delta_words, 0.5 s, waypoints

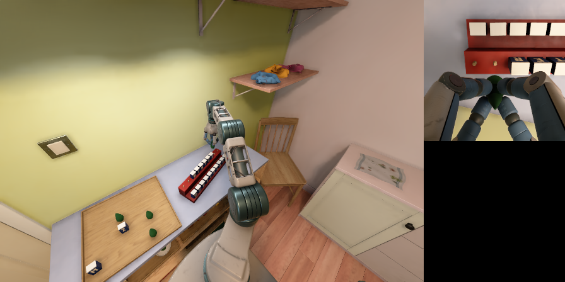R 6 604 753, -1 100 0, -98 -1 -20, 16, tips 0 -17 157, 19 0 157, 0 18 157, -17 0 157. Base. Camera 1575, 0 62 78, 100 0 0

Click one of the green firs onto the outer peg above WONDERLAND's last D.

R right 34 down 38 away 26 tipaway 0 close 15t500511495i482500491m500483491r518500490 B500500500
